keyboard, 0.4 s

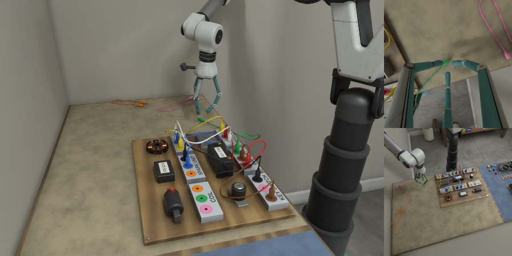R 39 436 1045, -7 99 13, 51 -8 86, 29, tips 0 -22 199, 16 9 199, -19 11 199. Base. Camera 474, 0 44 90, 100 0 0

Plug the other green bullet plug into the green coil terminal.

> d1 f21 s5 k1 q11 x1
